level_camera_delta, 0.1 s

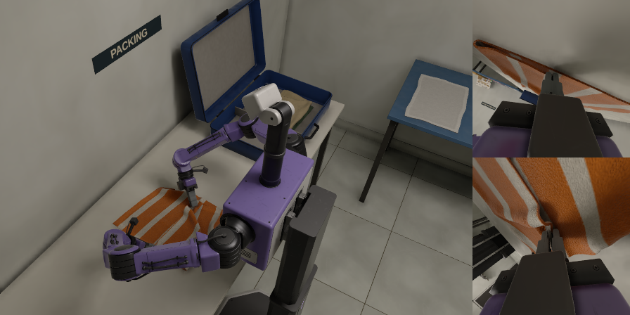R -112 1508 1222, 26 82 -51, -38 57 73, 9. L -268 1508 986, 51 76 40, -80 26 54, 2. Base. Camera 1535, 4 70 71, 100 -5 0

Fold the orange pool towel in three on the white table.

R499502503500500500495 L500500500500500500499 B500500500
